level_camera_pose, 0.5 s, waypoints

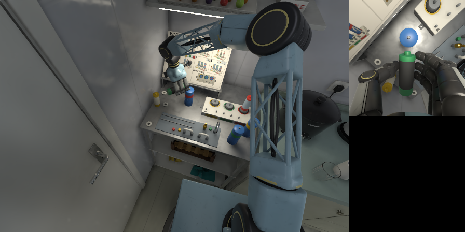R 29 686 720, 18 98 8, 41 0 -91, 35, tips 0 -30 175, 30 28 178, 0 29 178, -30 28 178. Base. Camera 1674, 0 81 59, 100 0 0
R507671430518598508541500409035t500500500i500500500m500500500r500500500 B500500500

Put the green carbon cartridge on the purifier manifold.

R531663428553580528544502410021t500517495i500490498m500491498r500491498 B501500500
